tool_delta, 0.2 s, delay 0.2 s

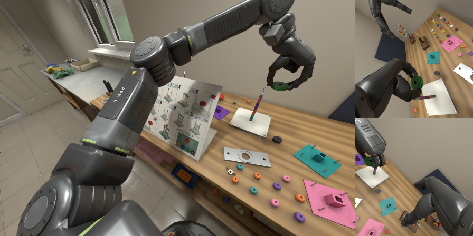R 467 131 200, 0 100 0, 41 0 91, 96, tips 15 -12 123, 21 106 124, 4 106 125, -13 107 122, -28 104 102. L 316 208 357, 7 98 16, -90 0 43, 37, tips 15 -19 124, 24 -70 125, 6 -72 125, -10 -43 56, -22 -42 51. Base. Head 40 36. Camera 464, -7 67 74, 100 10 0

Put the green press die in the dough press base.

R499501501500500500500 L499500500500500500485t501484497i499508498m500507498r499500500l501501501 B489614474 E500500
